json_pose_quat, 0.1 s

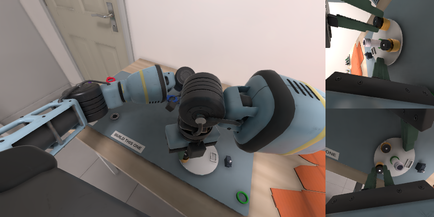R 389 30 54, 0 0 -100, 54 -84 0, 19. L 473 -15 33, -59 -59 -56, 40 39 -83, 0. Base. Head 22 47. Camera 216 30 414, 63 26 -73, 38 -93 0
{"right": {"position": [0.389, 0.030, 0.054], "rotation": [0.001, 0.959, 0.282, -0.001], "gripper": 0.019}, "left": {"position": [0.473, -0.015, 0.033], "rotation": [0.178, -0.340, -0.815, 0.434], "gripper": 0.000}, "base": [0.000, 0.000, 0.000], "head": [0.386, 0.821]}

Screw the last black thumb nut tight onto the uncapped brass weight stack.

{"right": {"position": [0.390, 0.030, 0.053], "rotation": [0.000, 0.999, 0.051, -0.001], "gripper": 0.009}, "left": {"position": [0.473, -0.015, 0.028], "rotation": [0.178, -0.340, -0.817, 0.432]}, "head": [0.383, 0.821]}
